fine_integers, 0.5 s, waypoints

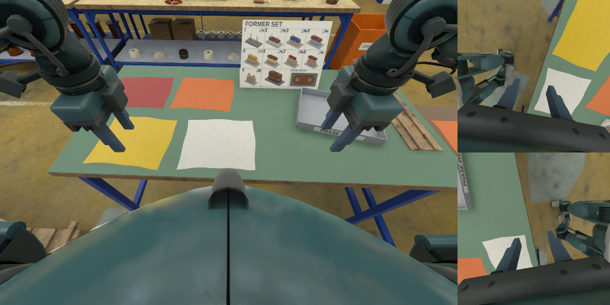R 341 -218 1141, 1 0 -100, -100 -1 -1, 50. L 339 222 1143, 1 1 -100, 100 1 1, 50. Base. Head 0 55. Camera 102 1 1420, 57 0 -82, 0 -100 0
34091,-21850,114052,-22256,22107,-41,4981,33885,22184,114282,-22071,-22349,-121,5032,0,0,0,-15,9617

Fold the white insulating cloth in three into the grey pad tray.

34077,-21925,114043,-22250,22107,-34,4981,33867,22118,114303,-22067,-22349,-128,5032,6826,5470,-111,2,9611
